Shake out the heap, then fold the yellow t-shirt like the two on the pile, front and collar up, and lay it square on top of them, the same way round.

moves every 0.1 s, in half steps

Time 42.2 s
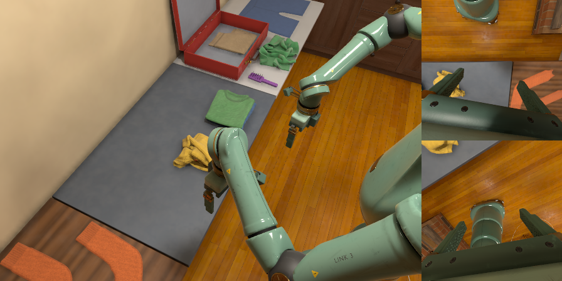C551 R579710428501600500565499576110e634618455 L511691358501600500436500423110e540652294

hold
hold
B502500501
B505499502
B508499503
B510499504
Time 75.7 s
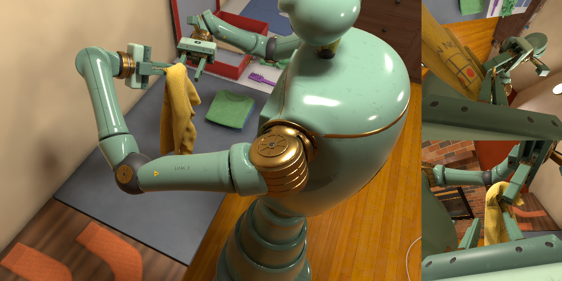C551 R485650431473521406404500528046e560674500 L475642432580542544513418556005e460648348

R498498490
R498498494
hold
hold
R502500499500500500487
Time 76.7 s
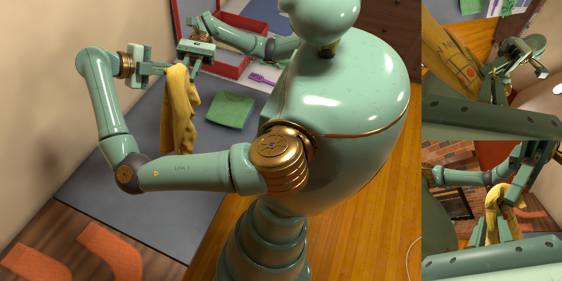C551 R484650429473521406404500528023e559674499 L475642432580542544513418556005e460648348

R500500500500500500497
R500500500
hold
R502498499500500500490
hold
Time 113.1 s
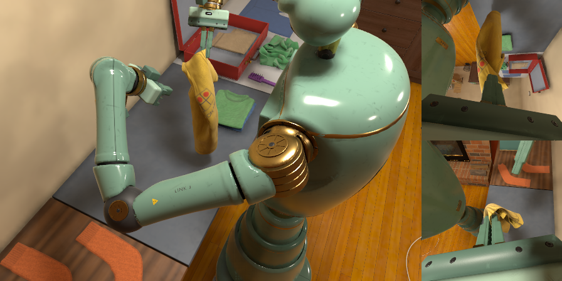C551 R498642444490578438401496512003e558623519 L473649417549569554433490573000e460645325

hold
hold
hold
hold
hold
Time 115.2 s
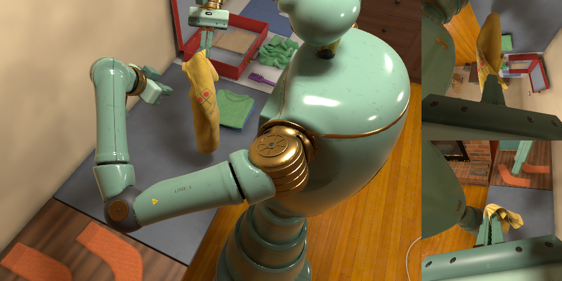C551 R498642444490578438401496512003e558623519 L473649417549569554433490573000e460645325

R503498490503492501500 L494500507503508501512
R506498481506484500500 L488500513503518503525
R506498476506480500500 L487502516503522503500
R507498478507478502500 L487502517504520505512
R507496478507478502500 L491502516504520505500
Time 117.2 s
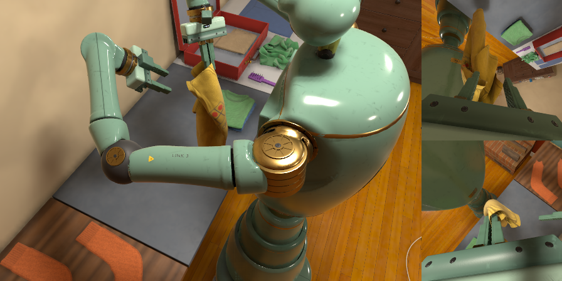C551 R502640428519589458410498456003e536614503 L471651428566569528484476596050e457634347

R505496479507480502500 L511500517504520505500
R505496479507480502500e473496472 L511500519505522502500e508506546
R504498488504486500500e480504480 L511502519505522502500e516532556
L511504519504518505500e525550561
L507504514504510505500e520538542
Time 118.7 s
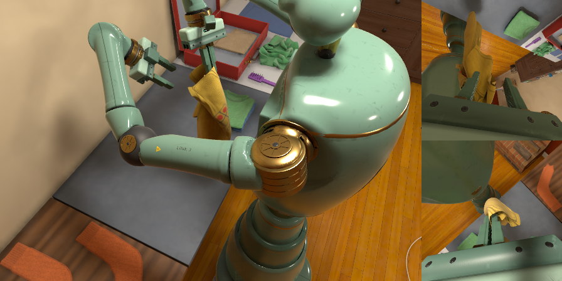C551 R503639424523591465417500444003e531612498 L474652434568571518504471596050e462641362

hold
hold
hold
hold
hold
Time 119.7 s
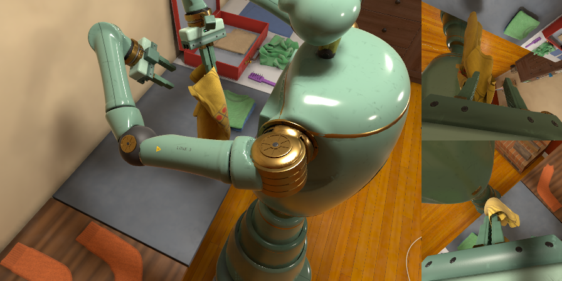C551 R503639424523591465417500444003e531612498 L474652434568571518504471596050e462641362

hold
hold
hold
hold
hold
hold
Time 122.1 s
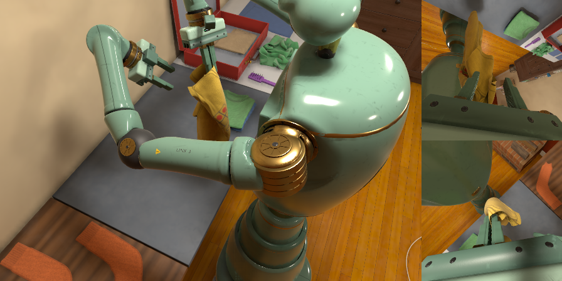C551 R503639425521591463414500449003e532612499 L473652432569570520501471596050e461642360

R503498509503528501500 L484502463498482488500e487508443
R503500509501530502500 L484502463500482489500
R504498511500530500500 L484504463501480491500
R505500513500528500500 L485504465500480489500
R504498511502528499500 L486504469500482489500
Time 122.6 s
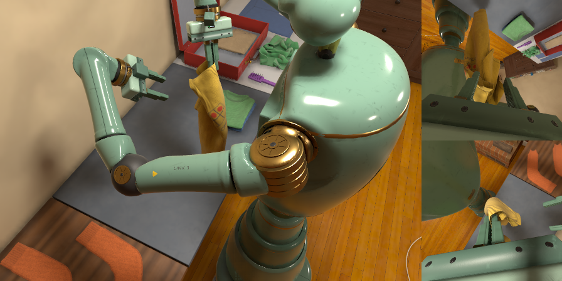C551 R504640428510591460403500474003e538612505 L469653422571563533481472594050e459646346

R502498512502530499500 L487506471500482489500
R500500513500532500500 L488504474500480489500
R499500515501534502500 L489504476500480489500
R497500516502534499500 L491504482500482489500
R496502518502534499500 L494506485500482489500
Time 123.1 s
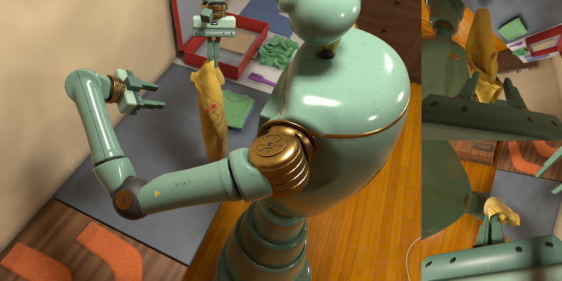C551 R503640432499592460400500504003e544610509 L466655416569556545462475589050e461652335

R492504520502536499500 L496506489500482489500
R491504521502536499500 L500506494501482491500
R489502521502536499500 L501506497499484492500
R489504521502534499500 L502506499500486494500
R488504519503536501500 L504506500502486493500
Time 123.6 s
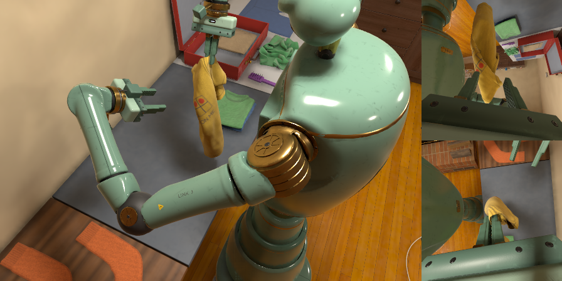C551 R500641437487592464407501536003e550608513 L465657415566551556447478582050e463657328

R485504518503536501500 L504508500502486493500
R485502516500536500500 L506506498500488494500
R485502512500534500500 L506506498500488494500
R485502510502534499500 L506508500500488494500
R485502510502534499500 L508506499502488493500
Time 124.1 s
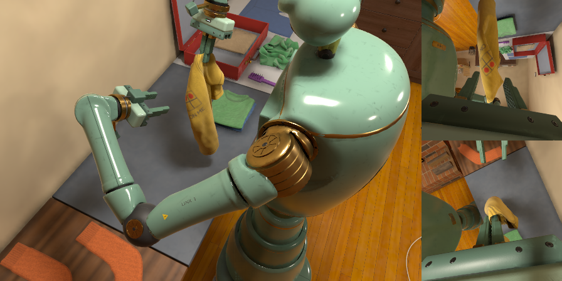C551 R496642441476593471423500564003e553605513 L467659415562547563437482575050e466661323

R486502507500536500500e499492496 L508508499502488493500
R486502507500536500500 L508508499500486494500
R485502510500536500500 L509506501500486494500
R485500510500534500500 L511506500500488494500
R486502507502534499500 L512508498502488493500
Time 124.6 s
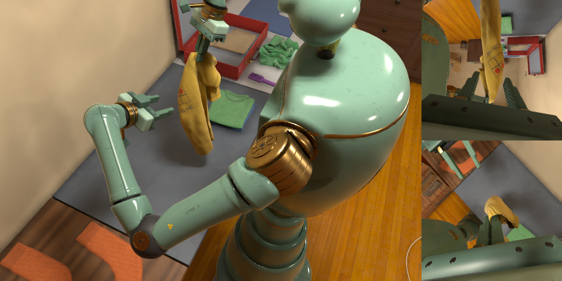C551 R492643444469593480448501586003e552601512 L469661415556543571427486567050e470665319

R484500508502536499500 L512508498502488493500
R483502506500536500500 L513508500500488494500
R483500506500534500500 L513508501499488492500
R484502508500534500500 L513508501499486492500
R484500508500536500500 L513508501500486494500
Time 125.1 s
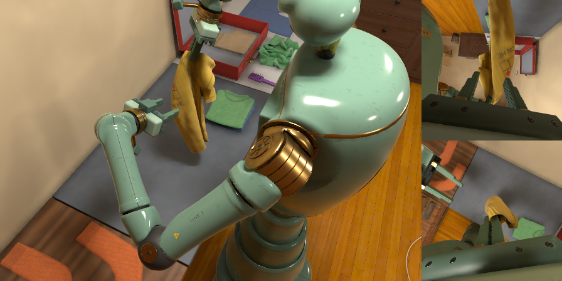C551 R487644446465593492478501598003e550596508 L472664415550540577419491557050e474669314

R485500506500536500500 L515510501502488493500
R484500504502536499500 L516510503502488493500
R482502504502534499500 L517508505500488494500
R482502502499534498500 L518508504500488494500
R482500502500536500500 L518510504500486494500
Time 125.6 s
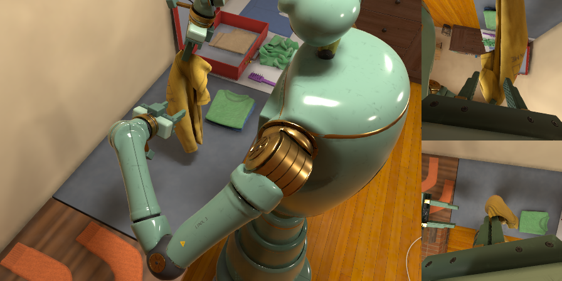C551 R482644447465594503511501599003e547589502 L476666416543537582412496548050e479673310

R482500502500536500500 L518510504502486493500
R481500501500536500500 L519510506502488493500
R482500498500532500500 L519508506500488494500
R489498500500520500500 L512504504
hold
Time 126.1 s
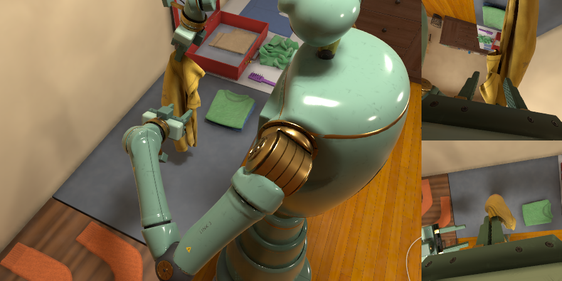C551 R478644447468594512536500593003e542584495 L480668418537535586408500539050e484676307

hold
hold
hold
hold
hold
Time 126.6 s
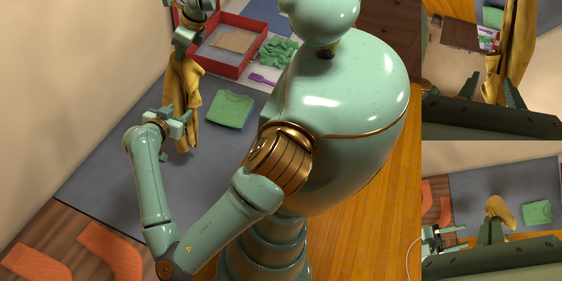C551 R478644447468594512536500593003e542584495 L480668418537535586408500540050e483676307

R500500500
hold
hold
L505504507504500499500
L508514516508498497500
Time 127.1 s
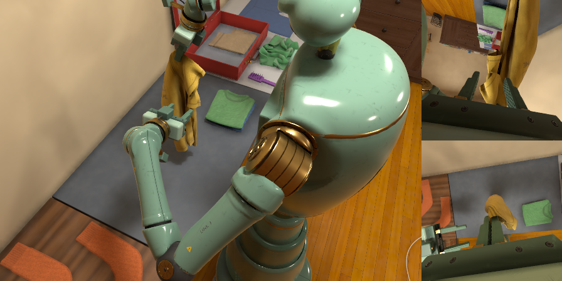C551 R478644447468594512536500593003e542584495 L481669419537533587408500539050e484676307

L513518523508498497500
L513518525508498497500e525532521
L512518526509498497500
L512516526509498497497
L513514525509498497500
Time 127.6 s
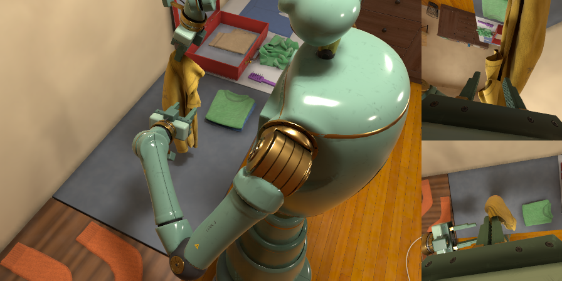C551 R478644447468594512536500593003e542584495 L484674425537524590408500538047e490684313

L513512525508498497500
L513508525508498497500
L512506526509496497500
L512504527
L514502527
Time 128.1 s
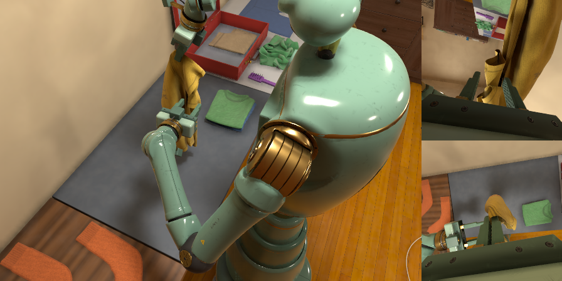C551 R478644447468594512536500593003e542584495 L487676433535518592407500536047e495690319

L514502531
L514502533
L514502533
L514502531
L510500526502500499500
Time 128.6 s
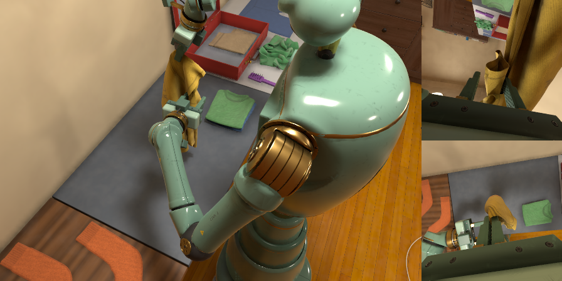C551 R478644447468594512536500593003e542584495 L491677441535518592407500536047e495691326

L506500517
L505500509
hold
hold
L500498500500500500488
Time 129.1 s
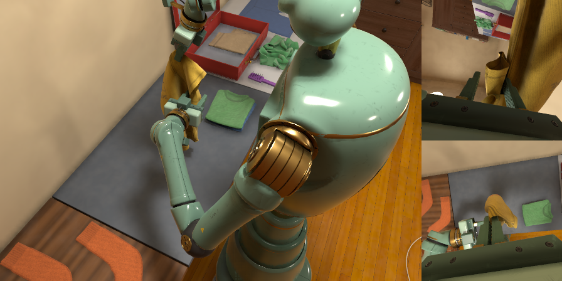C551 R478644447468594512536500593003e542584495 L491677443536517592407500536047e496692328

hold
hold
L500500500500500500490
L500500500500500500490
L502500499500500500497
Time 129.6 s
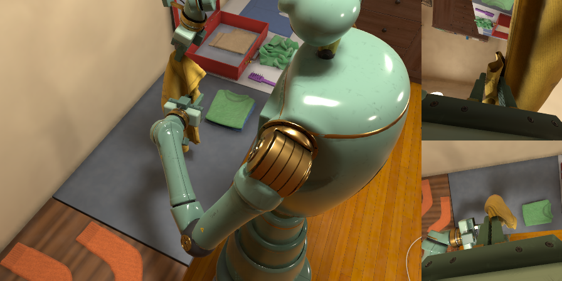C551 R478644447468594512536500593003e542584495 L491677443536517592407500536022e495692329

hold
hold
hold
L499498498500500500490
hold
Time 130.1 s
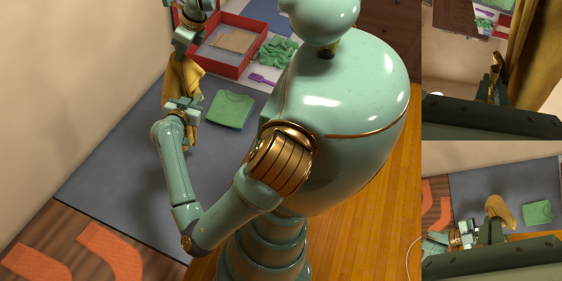C551 R478644447468594512536500593003e542584495 L491677443536517592407500536012e495692328

hold
hold
hold
hold
hold
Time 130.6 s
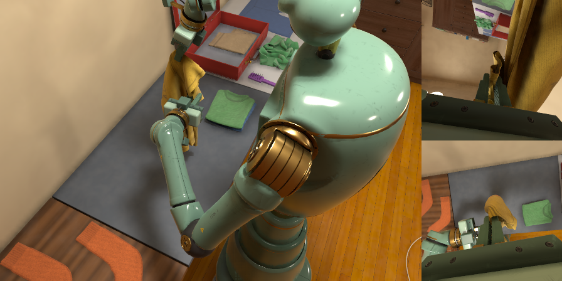C551 R478644447468594512536500593003e542584495 L491677443536517592407500536012e495692328

hold
hold
hold
hold
hold
hold
hold
hold
hold
hold
hold
hold
hold
hold
hold
hold
hold
hold
hold
hold
hold
hold
hold
hold
hold
hold
hold
hold
hold
hold
hold
hold
hold
hold
hold
hold
hold
hold
hold
hold
hold
hold
hold
L502500499500500500494
L502500499500500500494
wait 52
R502498499500500500513
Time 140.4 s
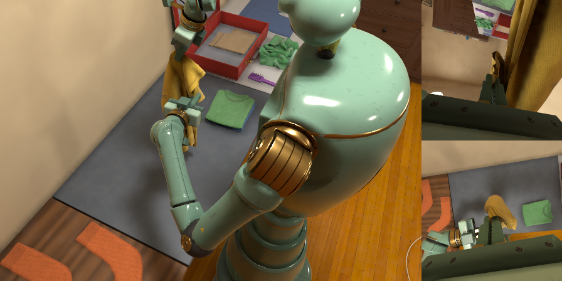C551 R478644447468594512536500593003e542584495 L491677443536517592407500536003e495692328

hold
hold
R500500500
R500500500500500500517
hold
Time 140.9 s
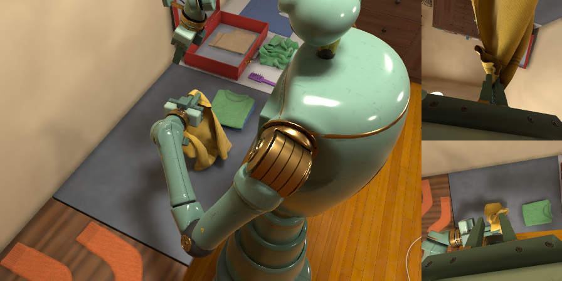C551 R478644447468594512536500593033e542584495 L491677443536517592407500536003e495692328

R502500499500500500516
hold
R502498499
R503490503499496503500
R505482507498490507504
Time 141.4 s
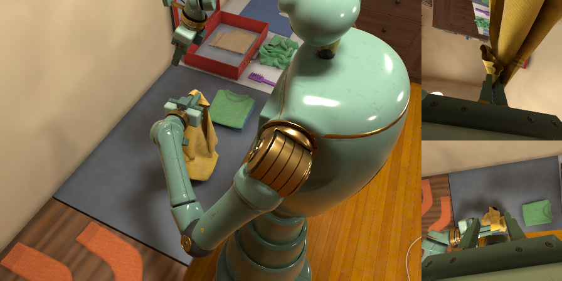C551 R478644447467594511535501594049e543584496 L491677443536517592407500536003e495692328

R509474514496486508500
R516468520496486508500 L501498502498500501500
R517470522496488508500 L500498500494500502500
R515480522497488510500 L499498498492500503500
R513490525496482512500 L499496496491502503500
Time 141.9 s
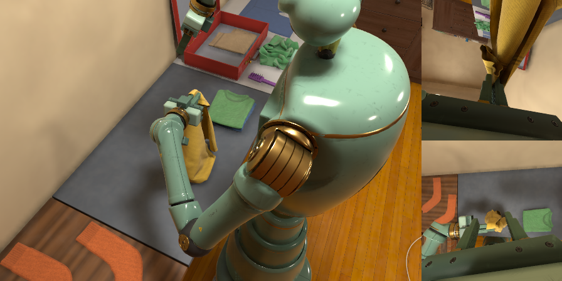C551 R482637452459591504523506597053e552586504 L491677443535520591407500536003e494691328

R514498527494478513503 L499494496491502505500
R517504528495476515500 L499492498491502505500
R517506530495476515500 L499488496491502503500
R519508534493476515500 L497484492491502503500
R519512534493476515500 L497482492491502503500
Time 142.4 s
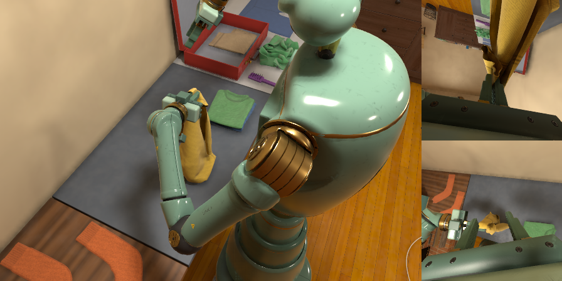C551 R486638460448584489501513599056e565599517 L490675442536529589407500538003e487687329

R519514534493476515500 L497480492491502505500e476482505
R519514534495476515500 L495478493491502505500e476480505
R519516534495476515500 L495474491491502503500e472476504
R519518529493476515500 L494472489491502503500
R516518526493476515500 L494470489491502503500
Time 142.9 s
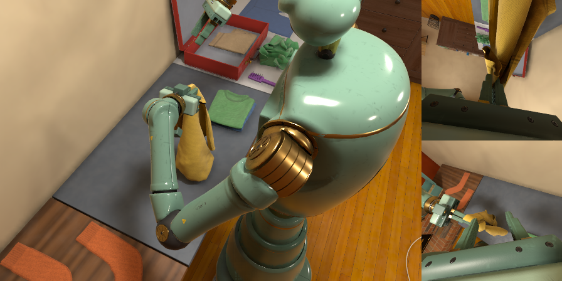C551 R491642469440575472477517596056e583614524 L489668439536538585408499539003e480681329

R515518522495476515500 L494468489491502503500
R511518517495476515500 L491466488491502505500
R509520512493476515500 L491464486491502505500
R507520508493478515500 L491460486491502503500
R505522507495480515500 L491460486491502503500
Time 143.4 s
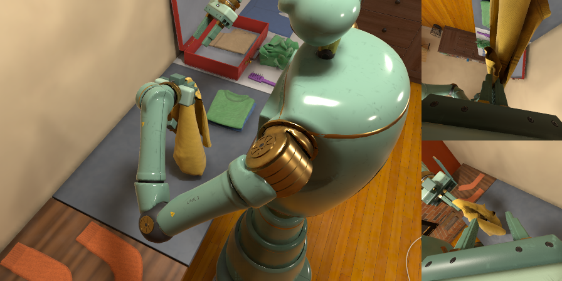C551 R493648473438565455454517587056e594622524 L487659436536547581409499541003e471671330

R504524505495480515500 L491458486491502503500
R505526502494478513500 L491456486491502503500
R506528504494478513500 L488454485491502503500
R505532502495478515500 L487454483491502505500
R505534502495480515500 L489450483491502505500
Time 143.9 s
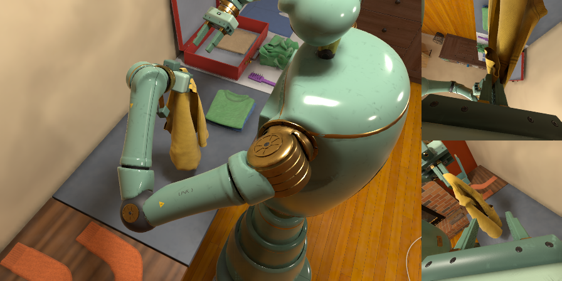C551 R495655475441554440436514576056e597627524 L484648433535555576409499542003e463657331

R507536502497480514500 L490448485491502503500e479450508
R506538500497478514500 L487448483491502503500
R504540500494478513500 L487446483491502503500
R504542500494478513500 L485446482491502503500
R504542500495480515500 L487450483491502503500
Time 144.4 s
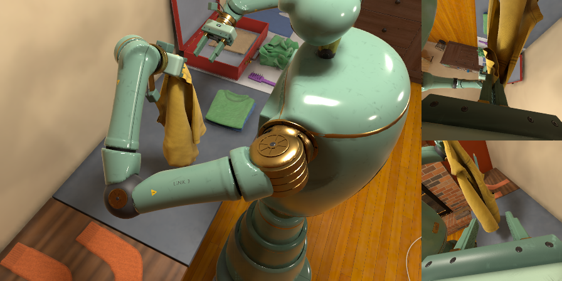C551 R496666475448544427422509562056e596633524 L480634428534562570410500544003e458643332

R504546499495480515500 L494468489
R506548498494480513500
R503548497496478512500e478546493
R504546499496480512500e481556488
R502528499e490540491
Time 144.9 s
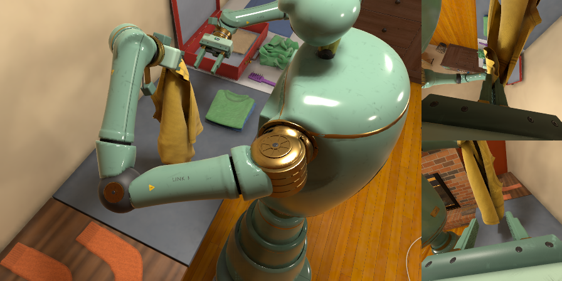C551 R497678475458535416411501545056e591644522 L479630427534564569410500544003e457638332

R502508499499496503500
L502498499
hold
hold
hold
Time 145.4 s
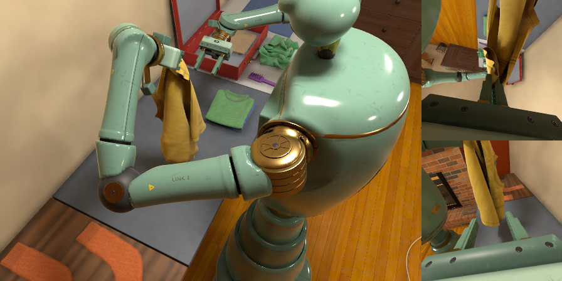C551 R497680475459534415410500544056e590646521 L479630427534564569410500544003e457638332

hold
hold
hold
hold
hold
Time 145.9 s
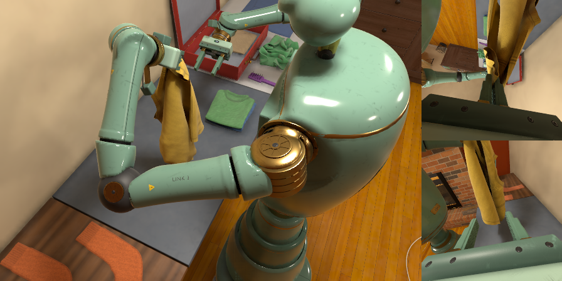C551 R497680475459534415410500544056e590646521 L479630427534564569410500544003e457638332

hold
hold
hold
hold
hold
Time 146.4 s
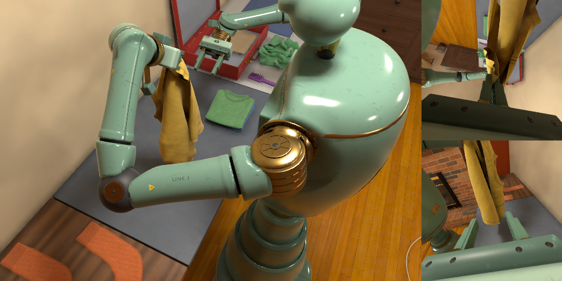C551 R497680475459534415410500544056e590646521 L479630427534564569410500544003e457638332

hold
hold
hold
hold
hold
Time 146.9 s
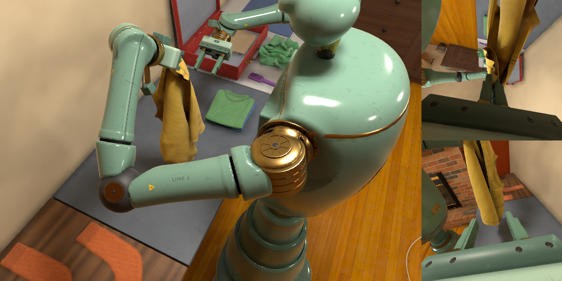C551 R497680475459534415410500544056e590646521 L479630427534564569410500544003e457638332

hold
hold
hold
hold
hold
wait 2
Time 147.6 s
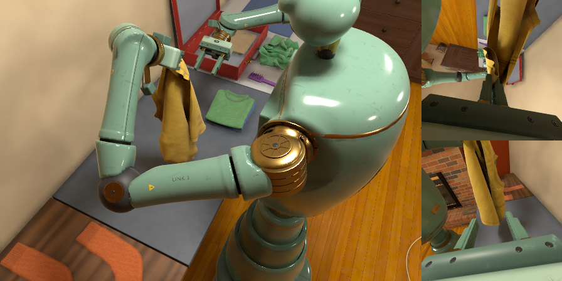C551 R497680475459534415410500544056e590646521 L479630427534564569410500544003e457638332

hold
hold
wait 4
R501506497 L502500499503512508500
R500514494 L502500499506522515500
R500518494502502499500e502514495 L502500499505526519500
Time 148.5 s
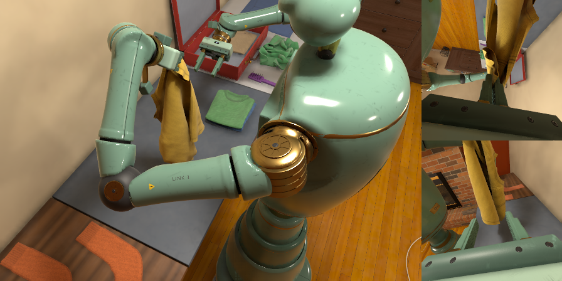C551 R497681474459534415410500544056e590647521 L479630427536565567414495551003e457639333

R500518494e502516495 L502500499505528519500
R502516493e502516495 L502500499504528518500
R500516494e500516496 L502500499504528518500
R500516494e500516494 L502500499507526519500
R500516494e502516493 L502500499507526519500
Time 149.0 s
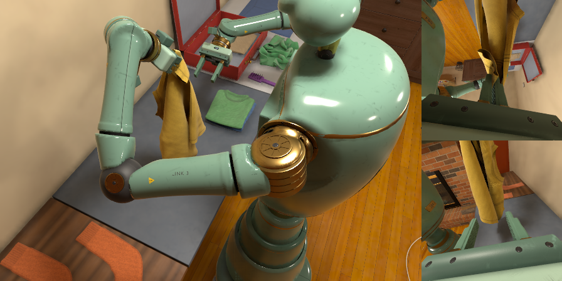C551 R497686473458535416410500544056e590651520 L480630427541568561432479570003e457638338

R502518493502502499500e502516493 L502500499504528518500
R501518491e502516495 L502500499504528518500
R499516492e500516494 L502502499504526518500
R500516494e500514494 L500502500505526519500
R500516494 L502500499505526519500
